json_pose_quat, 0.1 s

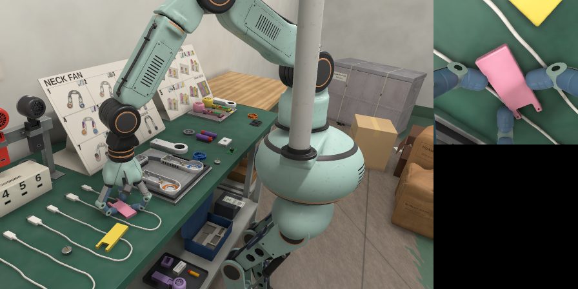R 261 467 800, 0 1 -100, 93 36 0, 42, tips 0 -28 133, 26 15 133, -25 14 132. Base. Camera -227 934 1315, 41 -80 -44, -87 -49 8
{"arm": {"position": [0.261, 0.467, 0.800], "rotation": [0.002, -0.564, -0.826, -0.003], "gripper": 0.042, "thumb": [0.000, -0.028, 0.133], "index": [0.026, 0.015, 0.133], "middle": [-0.025, 0.014, 0.132]}, "base": [0.000, 0.000, 0.000]}

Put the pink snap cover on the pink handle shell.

{"arm": {"rotation": [0.001, -0.564, -0.826, -0.003], "gripper": 0.025, "thumb": [0.000, -0.027, 0.131], "index": [0.018, 0.010, 0.128], "middle": [-0.018, 0.011, 0.129]}}
